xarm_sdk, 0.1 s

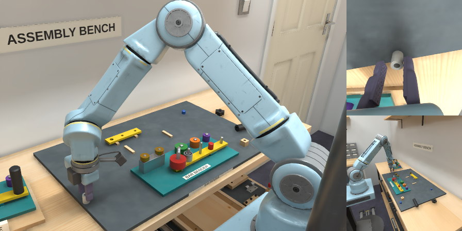R 467 288 42, 0 0 -100, -100 1 0, 28. Base. Camera -161 614 622, 64 -63 -44, -68 -73 5
arm.set_servo_cartesian([467.3, 287.7, 42.1, 180.0, -0.1, -90.7])
arm.set_gripper_position(325)
base.move(0.0, 0.0, 0.0)

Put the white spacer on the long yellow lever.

arm.set_servo_cartesian([467.3, 287.8, 33.1, 180.0, -0.1, -90.8])
arm.set_gripper_position(89)
base.move(0.0, 0.2, 0.0)
